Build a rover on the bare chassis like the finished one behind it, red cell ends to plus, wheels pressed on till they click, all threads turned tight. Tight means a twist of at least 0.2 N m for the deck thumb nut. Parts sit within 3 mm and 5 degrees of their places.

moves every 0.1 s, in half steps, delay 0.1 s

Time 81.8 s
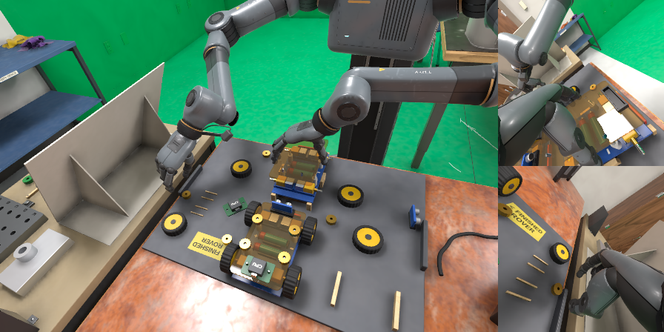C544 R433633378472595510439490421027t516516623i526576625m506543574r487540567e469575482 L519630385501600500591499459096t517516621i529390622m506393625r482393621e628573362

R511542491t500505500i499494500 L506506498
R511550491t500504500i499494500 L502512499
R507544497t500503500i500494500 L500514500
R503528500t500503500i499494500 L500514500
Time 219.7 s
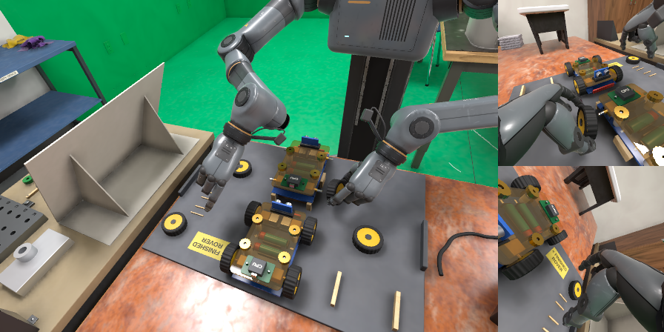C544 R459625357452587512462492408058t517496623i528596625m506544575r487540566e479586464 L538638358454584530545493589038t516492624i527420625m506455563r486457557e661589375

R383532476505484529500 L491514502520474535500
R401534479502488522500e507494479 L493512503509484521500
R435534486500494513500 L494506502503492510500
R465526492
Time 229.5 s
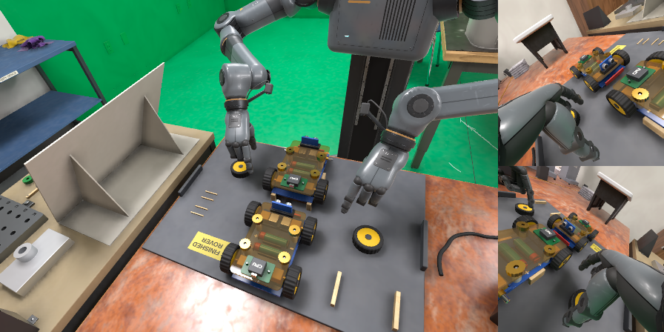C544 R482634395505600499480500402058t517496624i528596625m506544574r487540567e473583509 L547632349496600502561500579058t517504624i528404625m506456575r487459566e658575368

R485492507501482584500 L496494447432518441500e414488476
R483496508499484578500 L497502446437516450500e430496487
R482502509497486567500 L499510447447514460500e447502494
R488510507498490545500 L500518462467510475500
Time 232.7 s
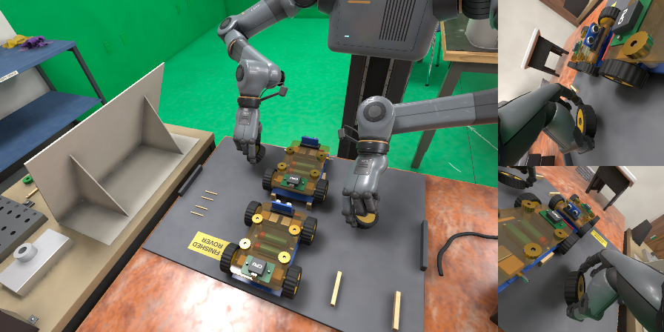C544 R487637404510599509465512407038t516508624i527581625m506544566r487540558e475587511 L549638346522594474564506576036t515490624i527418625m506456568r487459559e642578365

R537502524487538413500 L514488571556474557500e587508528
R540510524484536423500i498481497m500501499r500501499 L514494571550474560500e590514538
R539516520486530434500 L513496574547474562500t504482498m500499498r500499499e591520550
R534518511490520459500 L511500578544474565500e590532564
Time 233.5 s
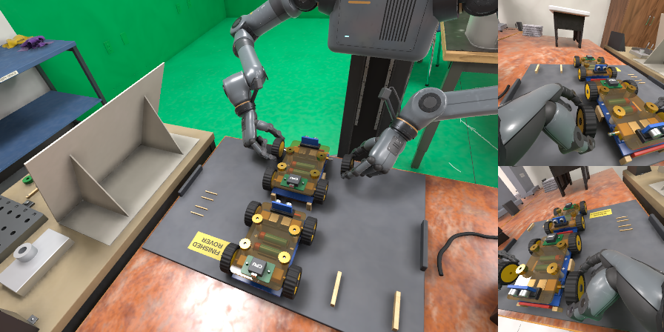C544 R502640408574564481451533419039t516508624i527581625m506545564r487542557e485593528 L550637381437573528533491594037t516490624i527418625m506455564r486458556e677590387

L491518533505496509500
L493512513501500502500
R500500500
hold
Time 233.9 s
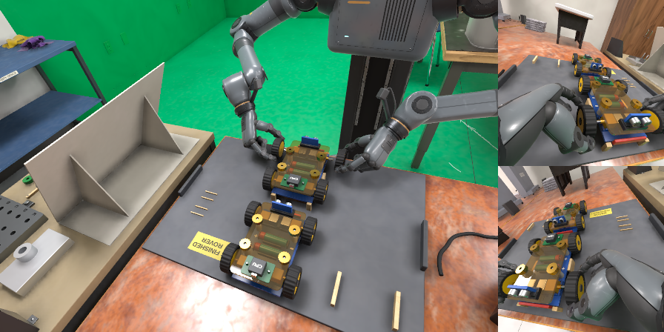C544 R502640409575564482451534419039t516508624i527581625m506545564r487542557e484593527 L548639387431566529531490595037t516490624i527418625m506455564r486458556e679599396

hold
R506500498 L497500503
R511500494 L495502504
R512500493 L493502503
R509500495 L491502505
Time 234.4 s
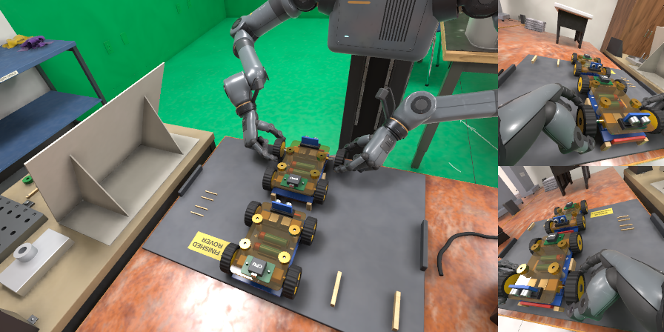C544 R503640408575564482451534419039t516508624i527581625m506545564r487542557e484593527 L548640387431566529531490595037t516490624i527418625m506455564r486458556e678600396

R507500497 L491500505
R507500497 L493500503
L493500503
Rt504520499r500501500 L494500502
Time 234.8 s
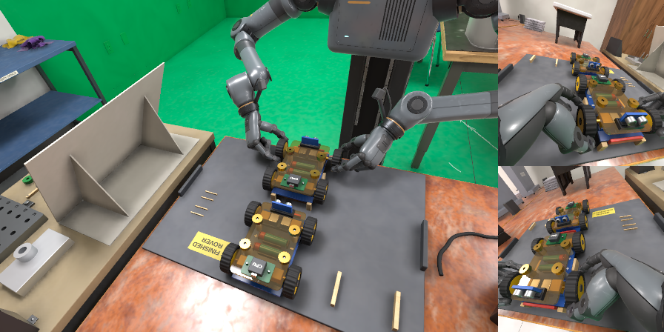C544 R505640407575564482451534419039t516508624i527581625m506545564r487542557e485594526 L546640388431566529531490595037t516490624i527418625m506455564r486458556e676601396

L497498503
hold
L500500500
hold
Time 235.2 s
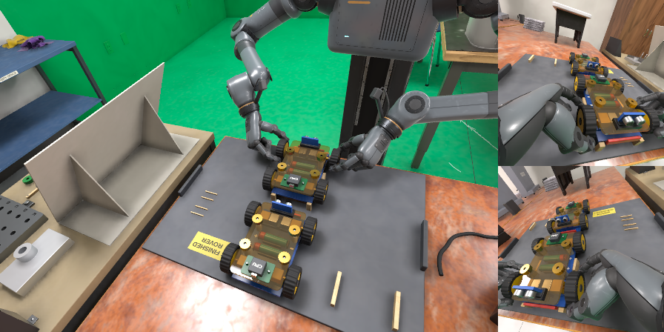C544 R505640407575564482451534419039t516508624i527581625m506545564r486543557e485594526 L545640389431566529531490595037t516490624i527418625m506455564r486458556e676602396

Rt503515499i499486498 L500500500t503486499i499514499
R504498499t501505500i500495500 L496500501t501495500i500505500
R509498495501500502500t500499500i500501500 L491500505t500501500i500499500
Rt500499500i500501500 Lt500501500i500499500
R503500497t500498500i500502500 L497500503t500502500i500498500
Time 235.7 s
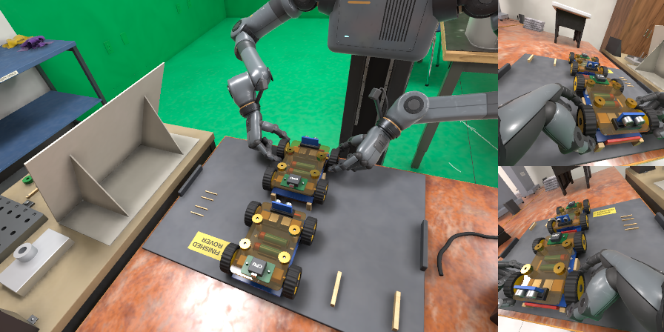C544 R506640407574564482451534420041t517507624i527582625m506545564r486543557e485595526 L544640389431566529531490595039t516491624i527417625m506455564r486458556e675603396

Rt500498500i500502500 L500500500t500502500i500498500
R497500503t500495500i501507500m500500502r500499502 L504500499t500506500i501494500m500500502r500501502
R483500508t501495500i501508500m500499506r500499505 L517500492t500506500m500501505r500501505
R473498514t500497500m500500506r500498506 L527500489m500502507r500501505e527474502
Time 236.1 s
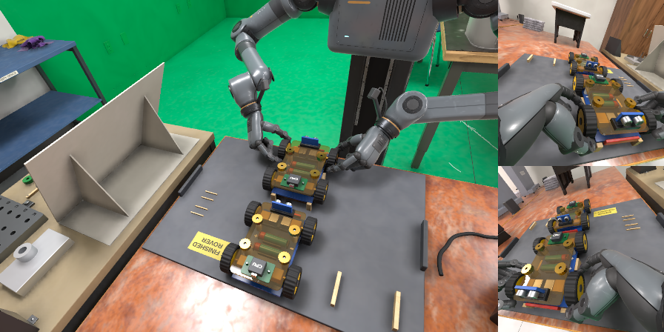C544 R506640406574565482451534420045t516504624i527585625m506545564r486543557e485595526 L544640389431566529531490595043t516494624i527413625m506455564r487458557e675603396

R479496522500494500500t501500500i500502500m500500506r500498506 L530500496500506503500m500501508r500501506e530466499
R490494529500488500500t500501500m500500506r500499505 L530500509500512503500r500501505
R500490538500480500500r500500504 L532500523500520500500m500500504r500501504
R508486545500476500500 L530498535500526500500m500500502r500500503
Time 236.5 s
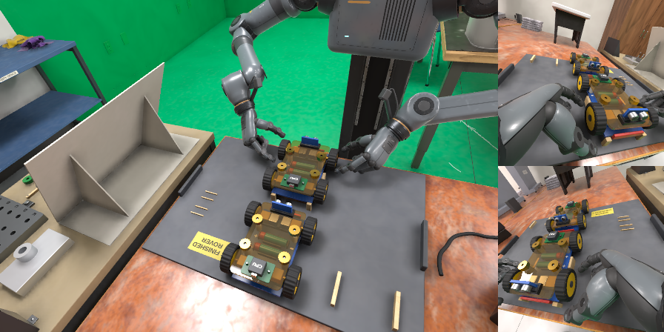C544 R502639411575565485455534418050t517501624i528591625m506544572r487540564e484590529 L550640389432566532535491593049t516498624i528410625m506456573r487460564e681597396

R510490535500478500500 L522500531500520500500
R512494521500486500500m500500501 L510500522500514500500
R517498505500492500500 L494500515t501500500
R522498492 L482500512
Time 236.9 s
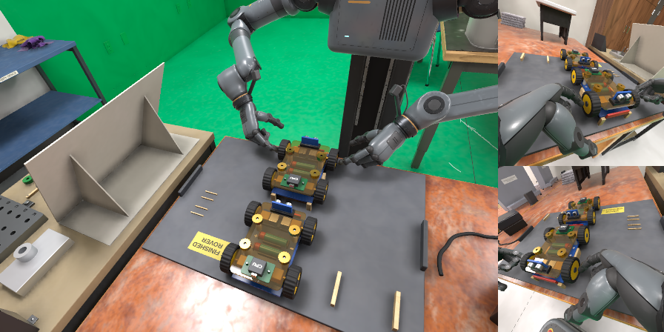C544 R504637419576565496467533412050t517502624i528591625m506544574r487541566e483585532 L555640395437566542548491587049t516498624i528410625m506456575r487460567e685590395

R526498487 L474500513
R534500488 L468498518i500498500
R535500490 L471498518i500497500
R532500492i501504500 L475496520i501495501
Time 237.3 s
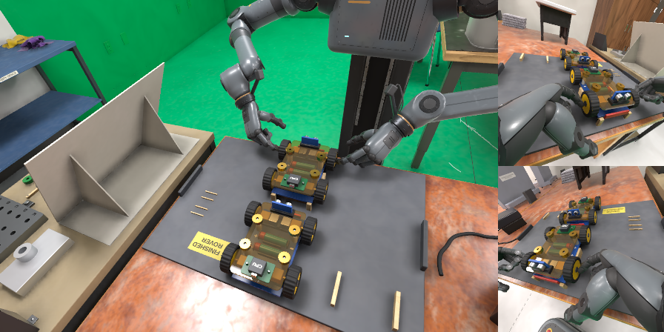C544 R505637418574567495465533413048t517502624i527588625m506544575r487541566e483586531 L553640396437567539545491589047t517498624i527413624m506456575r487460567e683593395

R520500499i501505500 L488496514
R508500504i501506500 L501496507i501493501
R495500507i501505499 L508498501
R488500507 L513500494
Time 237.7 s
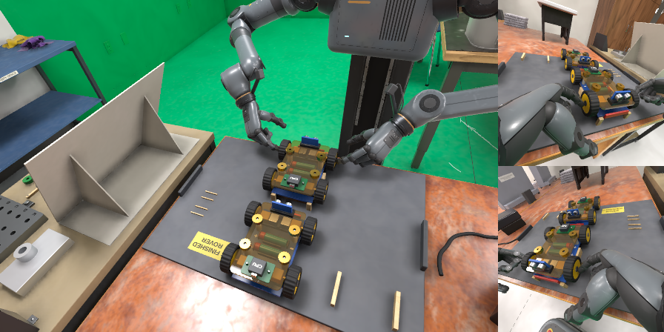C544 R505637418575566495465534413049t517502624i528590625m506544575r487541566e483585532 L554640396436566540546491588049t517498624i527410626m506456575r487460567e684593396

R487500506i500500499 L512500493i500499499
R494500502i500498500 Li500502500
Li500503500
Li500502500
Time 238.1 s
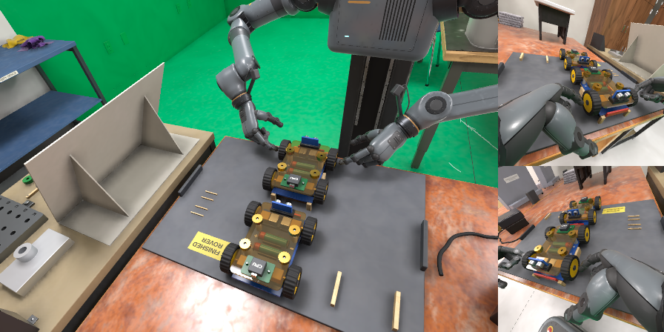C544 R503637419576565497468533411050t517502624i528593624m506544575r487541566e483585532 L556640395437566542549491587050t517498624i528407625m506456575r487460567e686589396

R498498501 L502500499
R493490503 L508490494
R483476508 L514476486e510460484
R470452514 L518454468e513432474
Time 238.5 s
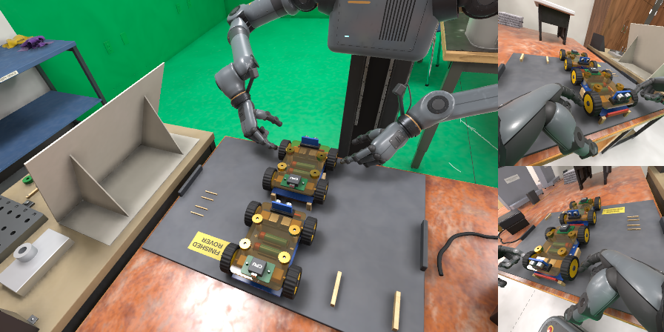C544 R502635420576565497468533411050t517502624i528591625m506544575r487541566e483584532 L557638395438566542549491587049t517498624i528409625m506456575r487460567e686588396

R461432518 L518436452
R457424519 L516430443
R458430521 L515438442
R467454516 L511462456
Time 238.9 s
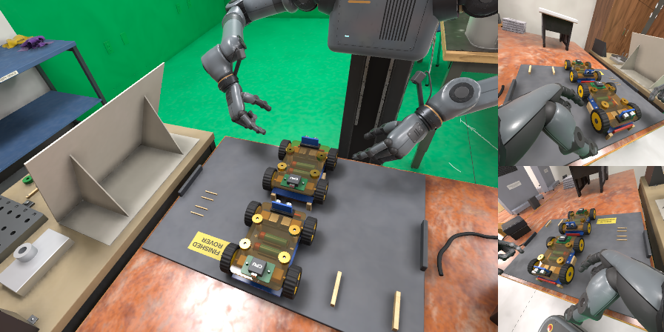C544 R494621424576565497468533411050t517502624i528591625m506544575r487541567e482577535 L561625384437566542549491587049t517498624i528409625m506456575r487460567e689571390

R479482509 L506490472
R488496504
L501502494
hold
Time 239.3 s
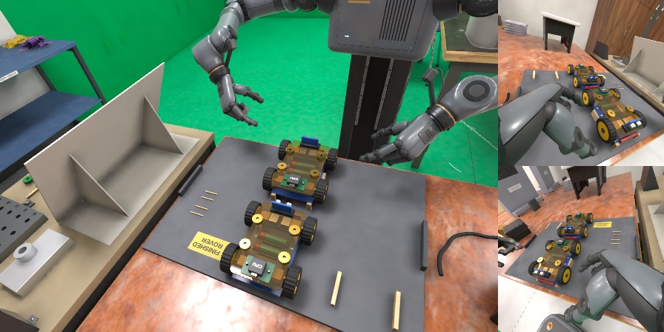C544 R489617425576565497468533411050t517502624i528591625m506544575r487541567e482575537 L562622379437566542549491587049t517498624i528409625m506456575r487460567e689563389

hold
hold
hold
hold
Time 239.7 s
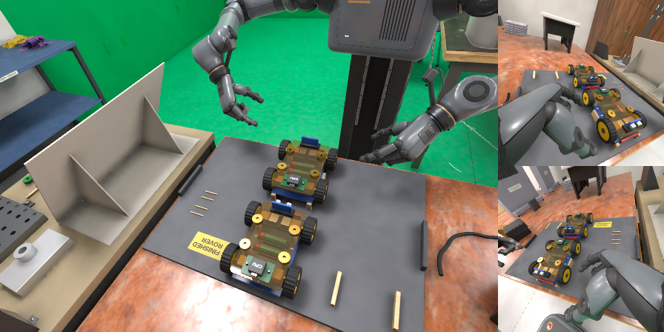C544 R490617425576565497468533411050t517502624i528591625m506544575r487541567e482575537 L562622379437566542549491587049t517498624i528409625m506456575r487460567e689563389

hold
hold
hold
hold
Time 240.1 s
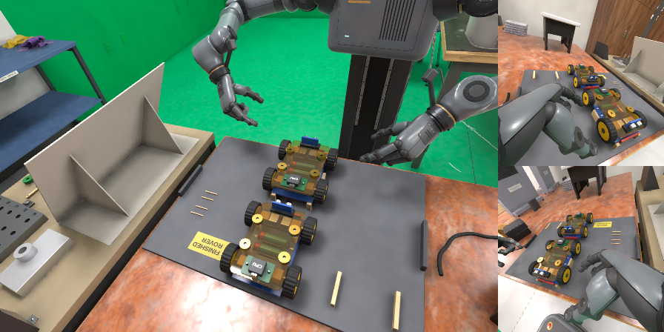C544 R490617425576565497468533411050t517502624i528591625m506544575r487541567e482575537 L562622379437566542549491587049t517498624i528409625m506456575r487460567e689563389

done
